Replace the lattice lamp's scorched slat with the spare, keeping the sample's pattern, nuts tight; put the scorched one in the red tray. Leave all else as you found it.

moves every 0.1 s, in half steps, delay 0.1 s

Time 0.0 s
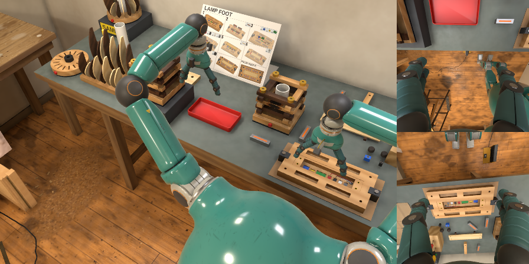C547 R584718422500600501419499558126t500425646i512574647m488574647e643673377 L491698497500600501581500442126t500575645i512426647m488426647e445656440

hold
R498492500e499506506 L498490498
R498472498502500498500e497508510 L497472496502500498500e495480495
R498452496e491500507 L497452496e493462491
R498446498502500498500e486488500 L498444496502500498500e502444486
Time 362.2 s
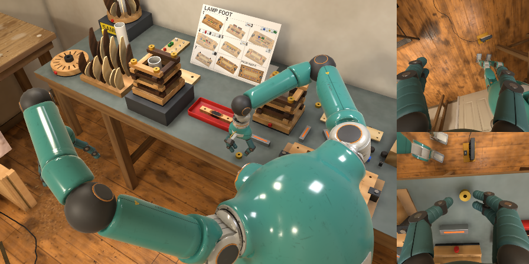C547 R527761473500600500417500556036t500473645i512526646m488526647e596684494 L402685398500600501585500553126t500575645i512426647m488426647e443637336

R499530506
R500526502
R500520500
R500514500
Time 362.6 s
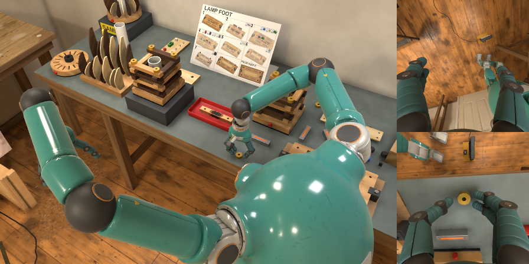C547 R526767474500600500417500556036t500473645i512526646m488526647e595687495 L402685398500600501585500553126t500575645i512426647m488426647e443637336

R500508500
hold
hold
Rt500504500i500496500m500496500
R500500500t500511500i500488500m500488500
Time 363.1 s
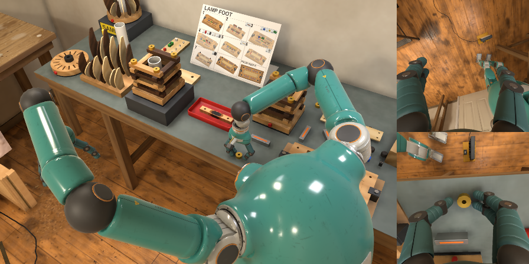C547 R526769474500600500417500556036t500473645i512526646m488526647e595688495 L402685398500600501585500553126t500575645i512426647m488426647e443637335

Rt500511500m500488500
Rt500511500i500488500m500489500
Rt500504499i500498499m500497499
Rt500511495i500494497m500491496
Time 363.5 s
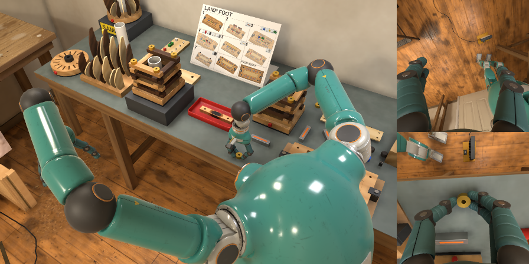C547 R526769474500600500417500556019t500481646i512516647m488518648e595688495 L402685398500600501585500553126t500575645i512426647m488426647e443637335

Rt500515492i500491495m500488494
Rt500512495i500493497m500490496
Rt500513495i500491497m500487495
hold
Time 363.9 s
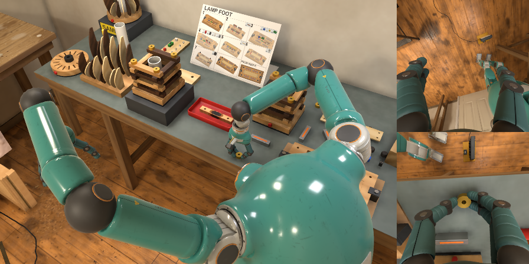C547 R526769474500600500417500556017t500483645i512516646m488518647e595688495 L402685398500600501585500553126t500575645i512426647m488426647e443637336

hold
hold
hold
hold
R500484500
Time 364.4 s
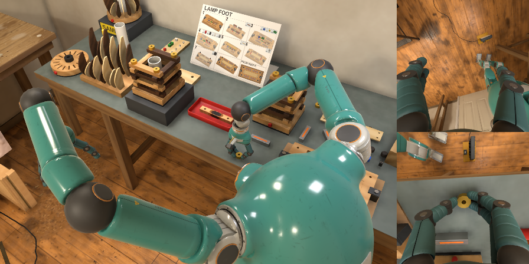C547 R526769474500600500417500556017t500483645i512516646m488518647e595688495 L402685398500600501585500553126t500575645i512426647m488426647e443637336

R500466500
R500440500500494500500
R498418500500482500500
R500406502500456498500t500515494i500490497m500485495e507444495
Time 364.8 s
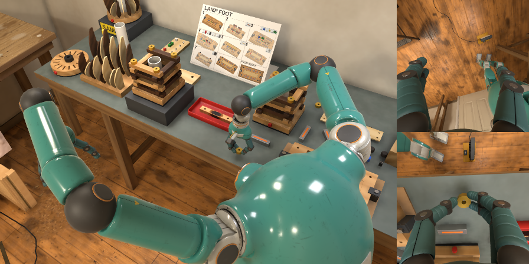C547 R526759474500600500415500553017t500483645i512516646m488518647e596685494 L402685398500600501585500553126t500575645i512426647m488426647e443637336

R500404500500428498500t500517493i500488496m500484494e507446493
R498402500498408500500t500519492i500487495m500482493e509454493
R500400502498396500500e509458491
R505404511498392500500e511466491
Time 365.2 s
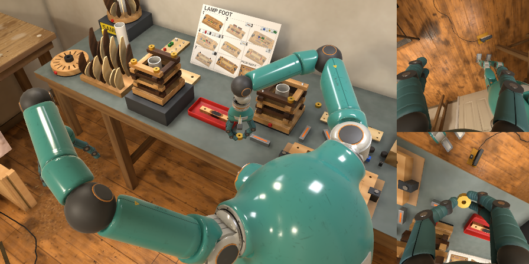C547 R526738474500600500400500499016t500483645i512515646m488518647e598673493 L402685398500600501585500553126t500575645i512426647m488426647e443637335

R509408523500392500500e517470492
R521430543500394500500e527486495
R533452562498396500500e539498497
R539474575498398500500e541506497
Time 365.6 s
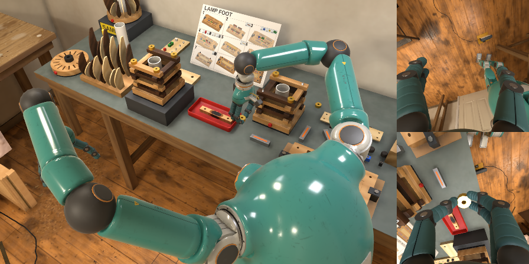C547 R530721481500600500431500428016t500483645i512515646m488518647e602668492 L402685398500600501585500553126t500575645i512426647m488426647e443638336

R541492577500400500500
R539500579500402500500
R541500579500402500500
R541500579500402500500
